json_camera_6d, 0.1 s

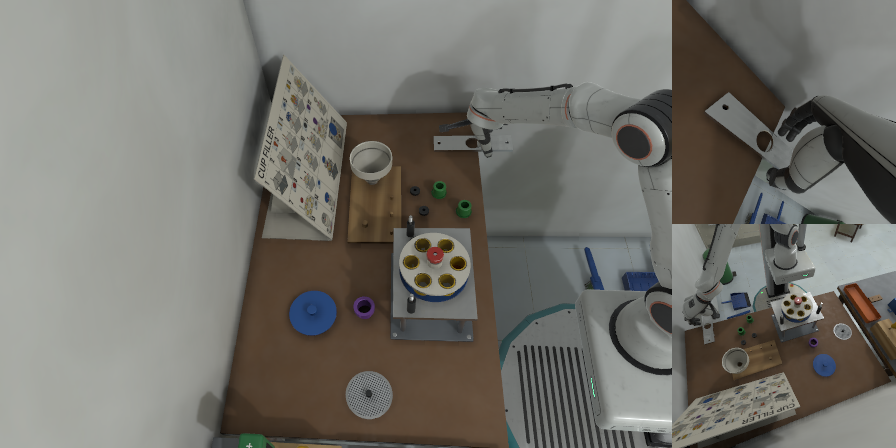R 430 -242 1479, 33 53 78, 7 -84 54, 67, tips 21 22 177, 33 110 178, 9 110 178, -14 57 94, -30 56 85. Base. Camera 1173, -10 -54 -84
{"arm": {"position": [0.430, -0.242, 1.479], "rotation": [-0.940, 0.124, 0.317, 0.070, -0.840, 0.538], "gripper": 0.067, "thumb": [0.021, 0.022, 0.177], "index": [0.033, 0.110, 0.178], "middle": [0.009, 0.110, 0.178], "ring": [-0.014, 0.057, 0.094], "little": [-0.030, 0.056, 0.085]}, "base": [0.000, 0.000, 0.000]}

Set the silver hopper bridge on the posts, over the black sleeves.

{"arm": {"position": [0.430, -0.236, 1.489], "rotation": [-0.941, 0.123, 0.316, 0.070, -0.841, 0.536], "gripper": 0.056, "thumb": [0.022, 0.033, 0.176], "index": [0.033, 0.106, 0.178], "middle": [0.009, 0.106, 0.178], "ring": [-0.014, 0.058, 0.091], "little": [-0.029, 0.056, 0.082]}, "base": [0.000, 0.000, 0.000]}
